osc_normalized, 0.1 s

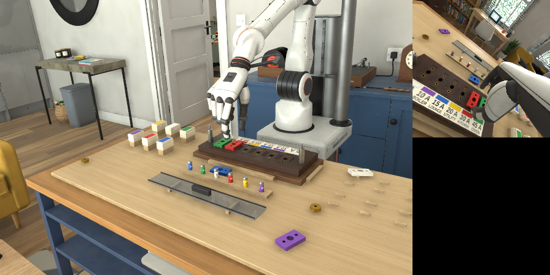R 495 3 950, 0 0 -100, 100 1 0, 39, tips 21 25 177, 21 109 178, 9 62 105, -14 57 94, -30 56 84. Base. Camera 1372 618 1358, -71 -60 -37, -62 78 -7

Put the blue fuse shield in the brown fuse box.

[0.000, 0.000, 0.000, 0.000, 0.000, 0.000, 0.42, 0.000, 0.000, 0.000, 0.000, 0.000, 0.000, 0.000, 0.000, 0.000, 0.000, 0.000, 0.000, 0.000, 0.000, 0.000, 0.000, 0.000, 0.000]
